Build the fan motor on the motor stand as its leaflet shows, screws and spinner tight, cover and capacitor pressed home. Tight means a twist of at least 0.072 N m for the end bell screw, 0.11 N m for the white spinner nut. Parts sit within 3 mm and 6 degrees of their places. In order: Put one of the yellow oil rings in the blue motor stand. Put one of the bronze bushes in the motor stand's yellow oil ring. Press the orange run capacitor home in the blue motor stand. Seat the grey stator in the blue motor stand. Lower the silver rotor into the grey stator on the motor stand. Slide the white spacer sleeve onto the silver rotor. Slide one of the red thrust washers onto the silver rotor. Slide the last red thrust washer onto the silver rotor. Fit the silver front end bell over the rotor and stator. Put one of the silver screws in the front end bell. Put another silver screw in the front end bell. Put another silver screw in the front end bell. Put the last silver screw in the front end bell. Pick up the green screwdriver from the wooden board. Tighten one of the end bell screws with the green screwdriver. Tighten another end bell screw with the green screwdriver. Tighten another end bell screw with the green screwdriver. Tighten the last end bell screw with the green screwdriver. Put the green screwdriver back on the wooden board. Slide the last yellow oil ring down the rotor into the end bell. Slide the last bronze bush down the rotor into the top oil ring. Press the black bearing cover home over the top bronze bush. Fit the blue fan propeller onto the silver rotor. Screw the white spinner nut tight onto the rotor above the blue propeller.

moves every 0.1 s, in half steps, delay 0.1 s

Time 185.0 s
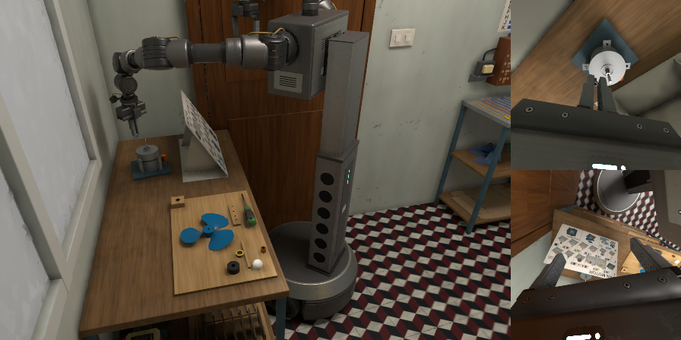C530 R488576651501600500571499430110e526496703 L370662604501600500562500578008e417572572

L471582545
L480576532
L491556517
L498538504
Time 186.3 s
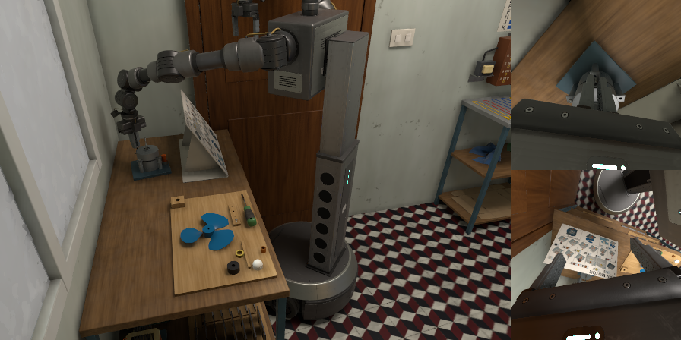C530 R488576651501600500571499430110e526496704 L366681612500600500562500578008e421589592

hold
L500504500
L500508500
L501512499
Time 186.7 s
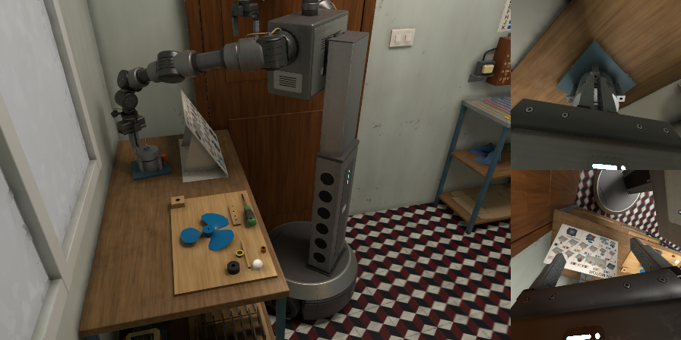C530 R488576651501600500571499430110e526496704 L366682612500600500562500578008e421590593

L500510500
L500508500
L501506501
L500506500
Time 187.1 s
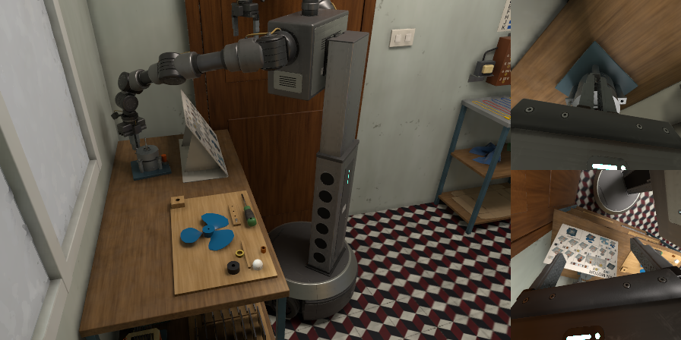C530 R488576651501600500571499430110e526496704 L366684611500600500562500578008e421591594

L500508500
L500508500
L501508501
L500508500
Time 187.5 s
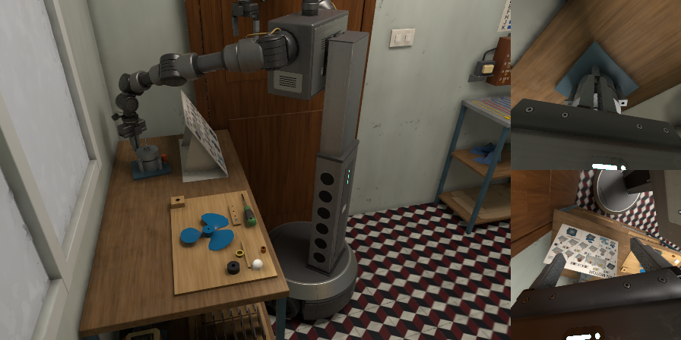C530 R488576651501600500571499430110e526496704 L366686612500600500562500578008e422593595

L500510500
hold
hold
L500500500
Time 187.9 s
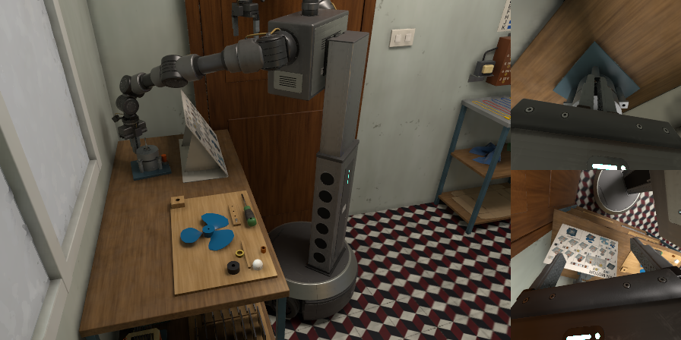C530 R488576651501600500571499430110e526496704 L366687611500600500562500578008e422594596

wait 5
L500500500500500500510
L500500500500500500508
hold
hold
hold
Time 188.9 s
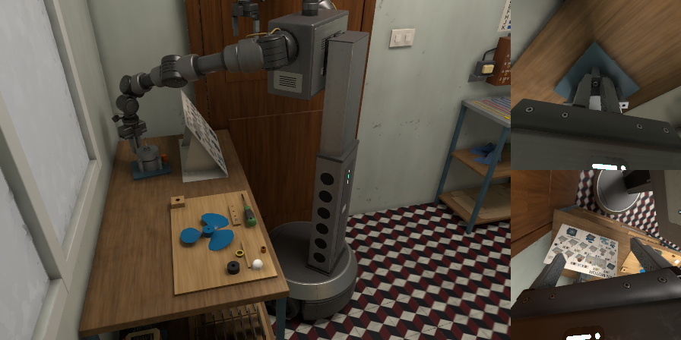C530 R488576651501600500571499430110e526496704 L366687611500600500562500578016e422594596

hold
L500476500
L501450499500500500509
L512418489
L525402480
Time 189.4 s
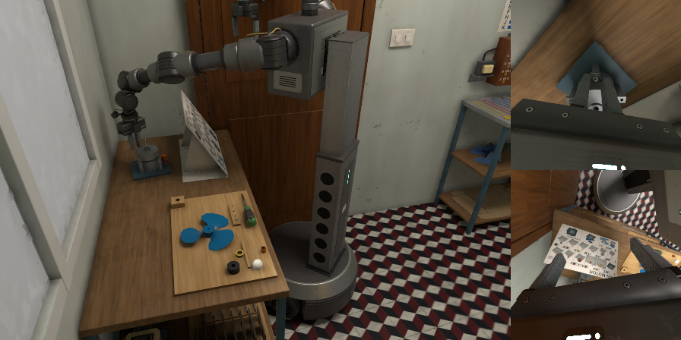C530 R488576651501600500571499430110e526496704 L366679611500600500562500578025e419586588

L534394469
L543404461
L561440445e507440386
L577476430e514460376
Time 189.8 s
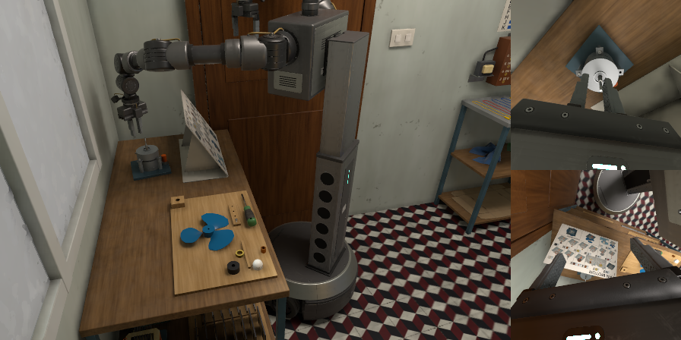C530 R488576651501600500571499430110e526496704 L377660601499600500562501578025e418571565

L590498418
L590500418
L590500418
L590498418
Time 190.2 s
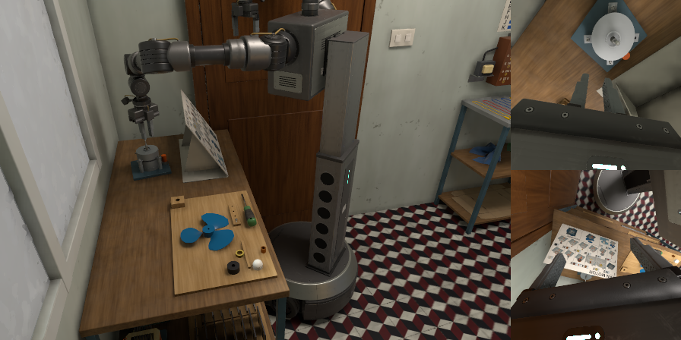C530 R488576650501600500571499430110e526496704 L392660587499600500562501578025e423569540

L589490419
L589486422500496497500
L589486422500490497500
L589494419499486499500e564504410
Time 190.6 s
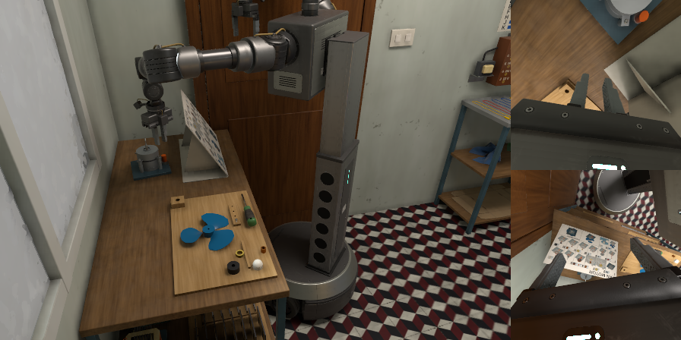C530 R488576651501600500571499430110e526496704 L409657571499600500560500580025e434569520

L587514421499484499500e565510417
L584534423500484497500
L581550426500484497500
L577556430500486500500
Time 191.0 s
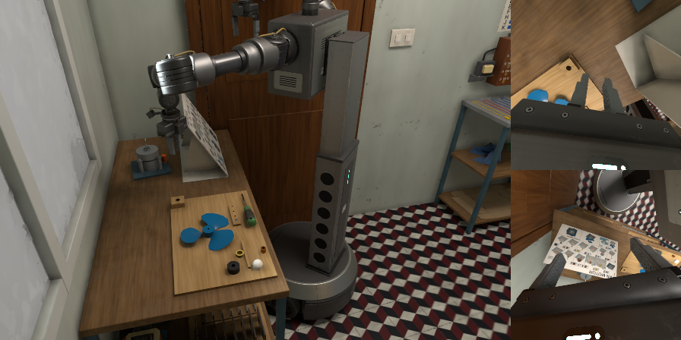C530 R488576651501600500571499430110e526496704 L428664554500600500550500587025e448573504

L575560434500486500500
L575562434500486500500
L574562433500486500500
L574562433500486500500
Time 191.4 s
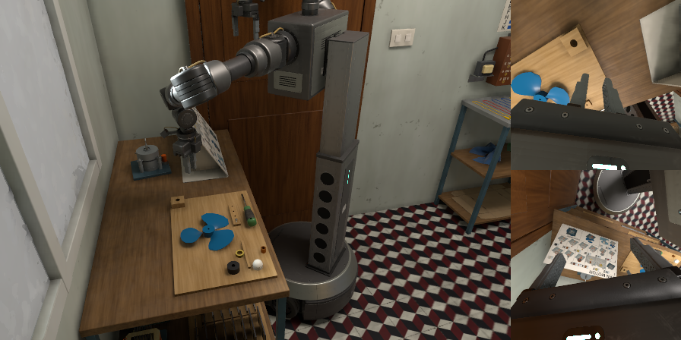C530 R488576651501600500571499430110e526496704 L441676542500600500542500591025e462576493

L574560433500486500500
L577556430500486500500
L580544427500484500500e564478469
L583532425500484500500e564470472
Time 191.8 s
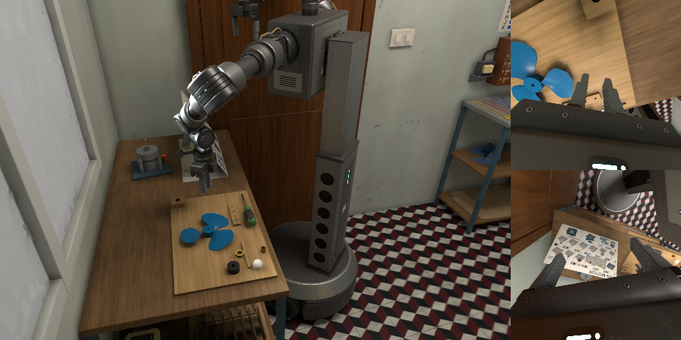C530 R488575651501600500571499430110e526496704 L459688526500600500531500595025e474574486

L586518422500484500500
L584510423500484500500
L577510430501484501500
L567518439501488501500e559490487
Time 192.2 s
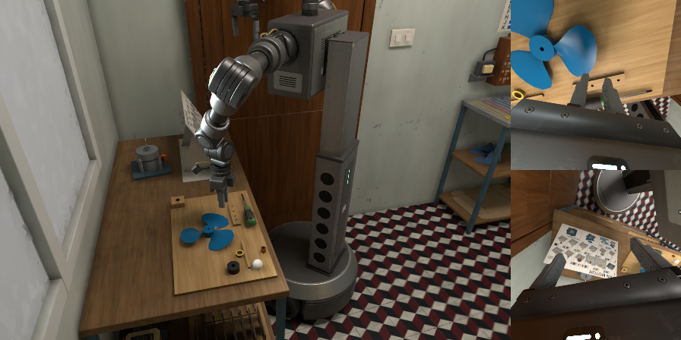C530 R488576651501600500571499430110e526496704 L473690512500600500522500598025e489568482

L544526460500492500500e536504492
L524526478e513512496
L509516492500498500500e497506500
Le496504501
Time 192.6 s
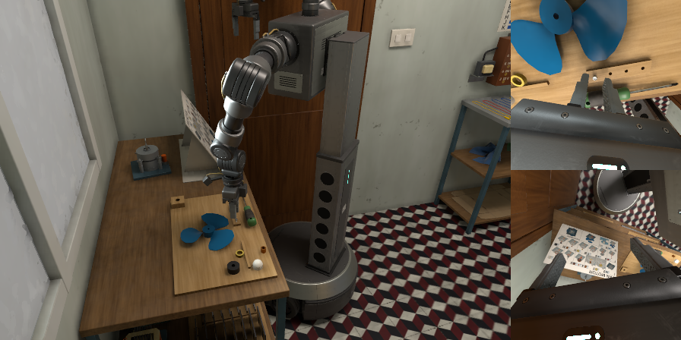C530 R488575651501600500571499430110e526496704 L480695506500600500518500598025e494569481

hold
hold
hold
L500512500
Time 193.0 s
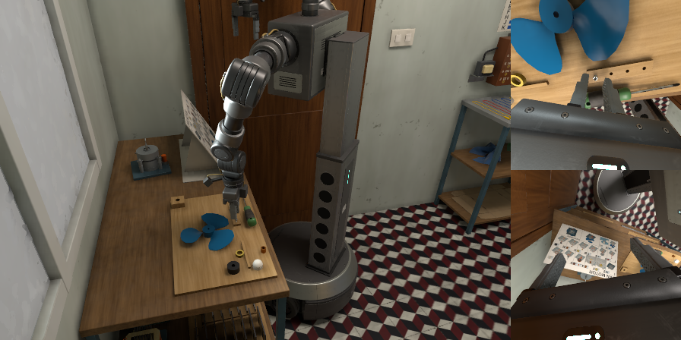C530 R488576651501600500571499430110e526496703 L480695506500600500518500598025e493569481

L499522501e461510508
L496524498e434504517
L500518500e424500523
L501512501e450502516
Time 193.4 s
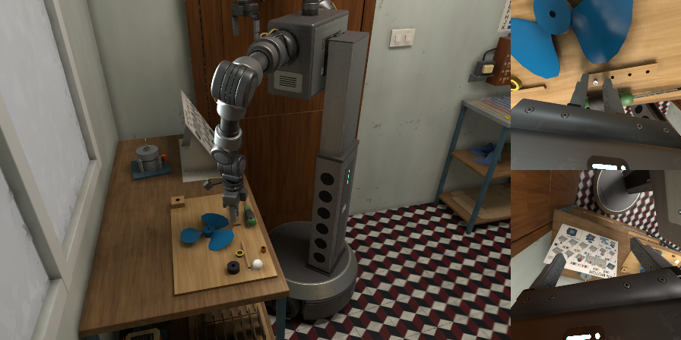C530 R488576651501600500571499430110e526496704 L480699506500600500518500598025e483570483

L503504503e481502506
Le496496501
hold
hold
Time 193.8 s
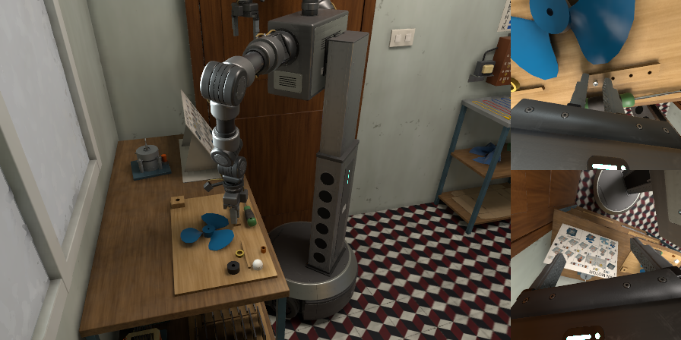C530 R488576651501600500571499430110e526496704 L480699506500600500518500598025e480570484

hold
hold
L500500500500500500475
hold
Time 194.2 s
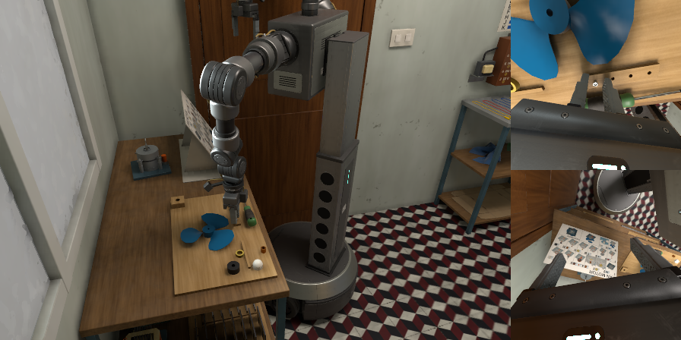C530 R488576651501600500571499430110e526496704 L480700506500600500518500598024e480570484

hold
hold
hold
hold
hold
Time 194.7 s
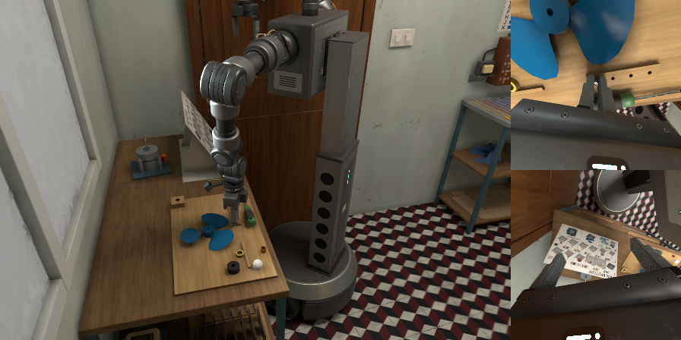C530 R488576651501600500571499430110e526496704 L480700506500600500518500598008e480570484

hold
L501494501
L501488501
L501486501e503488500
L499484501e499484501
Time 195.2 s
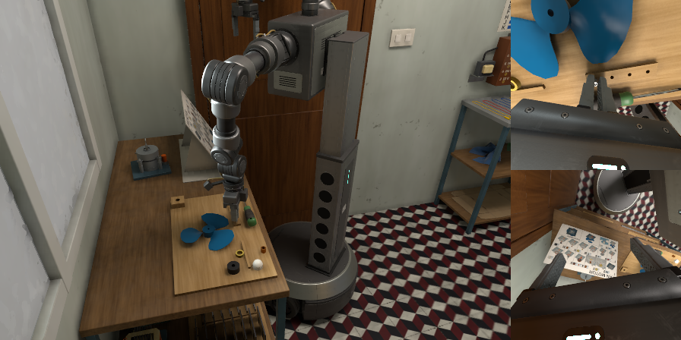C530 R488576651501600500571499430110e526496704 L480697507500600500518500598008e481569484

L488474508500504500500e501480501
L472464517500510500500e506474500
L447464534500520500500e493482504
L424472550500528500500e476500509
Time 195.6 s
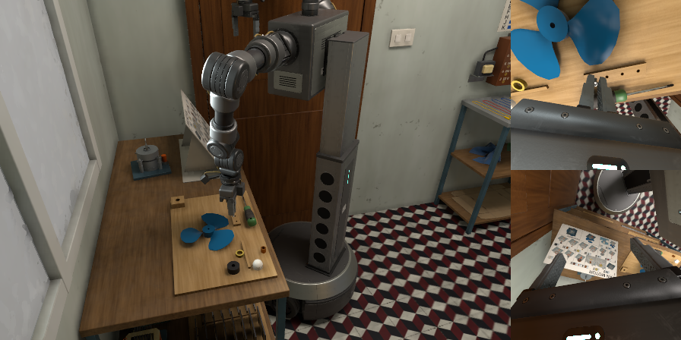C530 R488576651501600500571499430110e526496704 L475692510500600500524500597008e481564484

L408482562500534500500e457520515
L405490568499536499500e450534519
L407496571500536500500
L410498571500536500500
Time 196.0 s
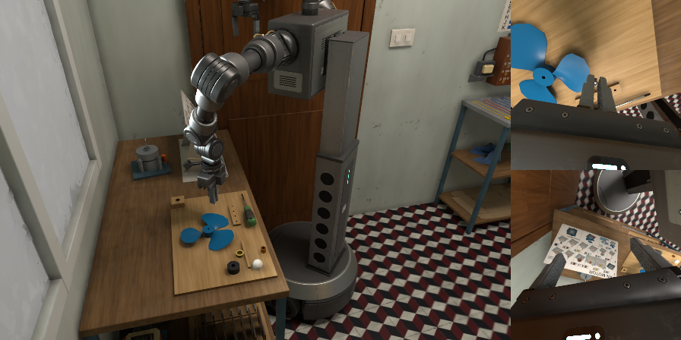C530 R488576651501600500571499430110e526496704 L456689523500600500547500588008e472570488

L412498572500536500500
L414498575500536500500
L417496578500536500500
L418494580500538500500
